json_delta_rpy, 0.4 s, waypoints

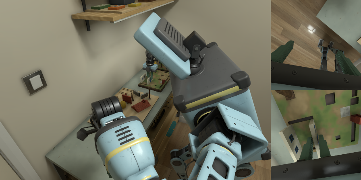R 304 -560 67, 0 0 -100, -91 42 0, 16. L 408 301 244, -1 0 -100, 0 -100 0, 110. Base. Camera 290 624 741, 10 -82 -56, -100 -9 -4

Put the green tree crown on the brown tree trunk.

{"right": {"position": {"x": 4.5, "y": 8.0, "z": 44.4}, "rotation": {"roll": 0.0, "pitch": -0.1, "yaw": 0.5}, "grip": 0.17}, "base": {"forward": -0.1, "left": 0.1, "turn_left": 0.0}}
